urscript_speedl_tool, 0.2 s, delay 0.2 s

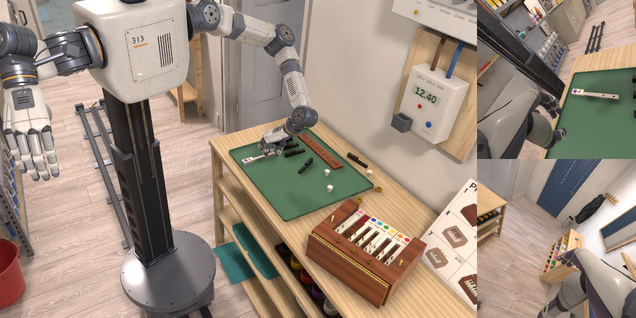R -372 479 628, 0 100 0, 38 0 -93, 96, tips 15 -12 123, 21 106 124, 4 106 125, -13 107 122, -28 104 102. L 135 931 1238, -3 100 0, 96 3 -29, 26, tips 15 -26 124, 24 -67 125, 7 -67 125, -10 -40 66, -21 -39 60. Base. Camera 1056, 0 61 79, 100 0 0

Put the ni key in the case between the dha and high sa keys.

speedl(in_tool([0.000, 0.000, 0.000, 0.00, 0.00, 0.00]), a=5) # right
rq_move(0) # right
set_thumb([0.000, 0.000, 0.000]) # right
set_index([0.000, 0.000, 0.000]) # right
set_middle([0.000, 0.000, 0.000]) # right
set_ring([0.000, 0.000, 0.000]) # right
set_little([0.000, 0.000, 0.000]) # right
speedl(in_tool([0.109, -0.139, 0.105, 0.01, 0.06, 1.17]), a=5) # left
rq_move(187) # left
set_thumb([0.000, 0.000, 0.000]) # left
set_index([0.000, 0.000, 0.000]) # left
set_middle([0.000, 0.000, 0.000]) # left
set_ring([0.000, 0.000, 0.000]) # left
set_little([0.000, 0.000, 0.000]) # left
set_base([0.000, 0.000, 0.00])
